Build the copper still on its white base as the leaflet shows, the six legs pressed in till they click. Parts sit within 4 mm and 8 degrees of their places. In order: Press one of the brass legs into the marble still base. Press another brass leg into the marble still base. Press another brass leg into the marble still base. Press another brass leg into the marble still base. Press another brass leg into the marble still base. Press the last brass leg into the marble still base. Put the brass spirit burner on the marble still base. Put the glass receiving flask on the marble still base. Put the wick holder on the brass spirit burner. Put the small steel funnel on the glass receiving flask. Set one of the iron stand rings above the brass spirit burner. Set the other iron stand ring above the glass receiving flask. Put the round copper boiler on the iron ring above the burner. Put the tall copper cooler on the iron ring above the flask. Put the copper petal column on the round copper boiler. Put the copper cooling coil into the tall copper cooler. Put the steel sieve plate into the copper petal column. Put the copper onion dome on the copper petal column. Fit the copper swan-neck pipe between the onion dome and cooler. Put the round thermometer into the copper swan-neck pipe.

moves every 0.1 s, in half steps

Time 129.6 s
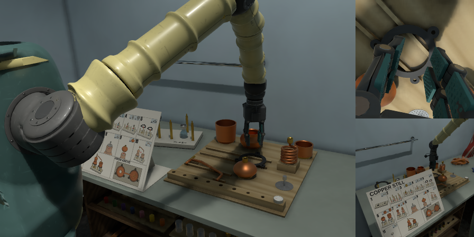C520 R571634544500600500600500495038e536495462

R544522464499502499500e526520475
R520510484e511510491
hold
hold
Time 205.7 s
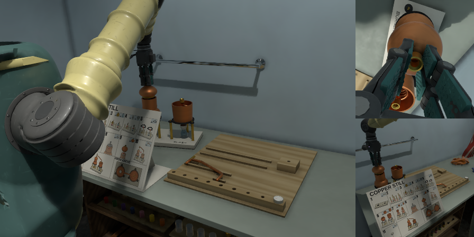C520 R457584619500600500530500595016e478490506

R499508499
R500508500
R500508500e506510505
R500506500
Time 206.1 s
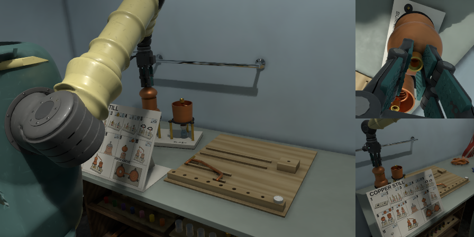C520 R457586619500600500530500595016e478491507

R500508500
R499508499
R499508499
hold
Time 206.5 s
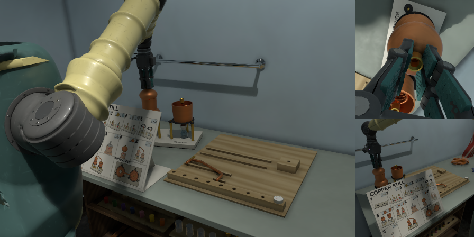C520 R457588619500600500531500595016e479492507

hold
R500498500
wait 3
R500500500500500500518
hold
